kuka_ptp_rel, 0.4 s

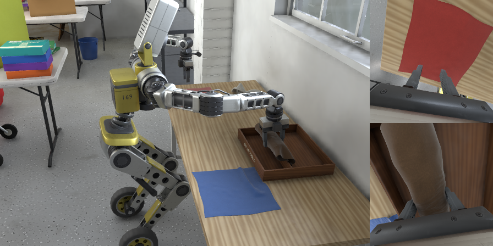R joints 113 65 -120 80 -80 78 -70, 486 -444 66, 9 -1 -100, 99 -14 9, 62. L joints 124 73 -113 128 103 -92 53, 326 285 111, 0 0 -100, 0 -100 0, 44. Torso joints 222. Base. Camera -268 -1612 866, 26 85 -47, 96 -30 0

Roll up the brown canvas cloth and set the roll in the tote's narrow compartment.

R: PTP_REL {A1 0.06, A2 0.16, A3 -0.01, A4 0.25, A5 -0.11, A6 -0.02, A7 0.11}
R: GRIP(53.0)
L: PTP_REL {A1 0.08, A2 0.08, A3 0.04, A4 0.05, A5 0.05, A6 -0.07, A7 -0.01}
